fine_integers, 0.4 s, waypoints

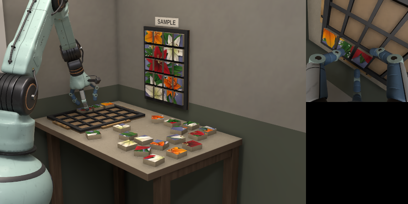R 441 343 50, 32 9 -94, -95 9 -31, 70, tips 0 -43 146, 38 22 147, -37 21 146. Base. Camera -569 -1231 542, 64 72 -26, 75 -67 -1
44146,34296,5001,-19286,20754,-2196,7007,0,-4272,14633,3764,2177,14665,-3715,2146,14642,0,0,0

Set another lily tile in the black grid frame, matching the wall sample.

40177,26403,8006,-18838,22304,-1480,7119,0,-4350,14635,3793,2163,14675,-3777,2204,14645,-5,0,0
